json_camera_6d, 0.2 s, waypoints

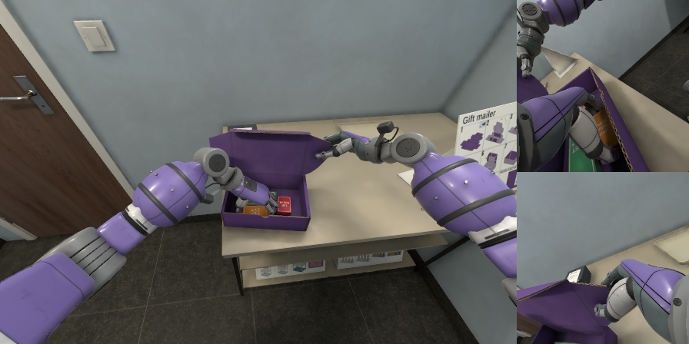R 175 -57 588, -84 33 43, 14 -63 76, 17, tips 15 32 123, 21 65 125, 4 64 125, -13 64 121. L -9 126 603, 0 69 72, -100 -4 4, 71, tips 16 -4 124, 22 -90 125, 4 -90 124, -12 -90 121. Base. Camera 1358, 0 -70 -72
{"right": {"position": [0.175, -0.057, 0.588], "rotation": [-0.521, -0.704, -0.483, 0.143, -0.630, 0.763], "gripper": 0.017, "thumb": [0.015, 0.032, 0.123], "index": [0.021, 0.065, 0.125], "middle": [0.004, 0.064, 0.125], "ring": [-0.013, 0.064, 0.121]}, "left": {"position": [-0.009, 0.126, 0.603], "rotation": [-0.055, 0.721, -0.691, -0.998, -0.039, 0.039], "gripper": 0.071, "thumb": [0.016, -0.004, 0.124], "index": [0.022, -0.090, 0.125], "middle": [0.004, -0.090, 0.124], "ring": [-0.012, -0.090, 0.121]}, "base": [0.000, 0.000, 0.000]}

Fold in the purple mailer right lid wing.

{"right": {"position": [0.148, -0.059, 0.591], "rotation": [-0.502, -0.752, -0.426, 0.292, -0.612, 0.735], "gripper": 0.008, "thumb": [0.016, 0.039, 0.121], "index": [0.021, 0.061, 0.124], "middle": [0.004, 0.063, 0.124], "ring": [-0.013, 0.064, 0.121]}, "left": {"position": [-0.010, 0.129, 0.606], "rotation": [-0.054, 0.718, -0.694, -0.999, -0.041, 0.035], "gripper": 0.056, "thumb": [0.016, -0.026, 0.123], "index": [0.021, -0.079, 0.125], "middle": [0.004, -0.083, 0.124], "ring": [-0.013, -0.087, 0.122]}, "base": [0.000, 0.000, 0.000]}
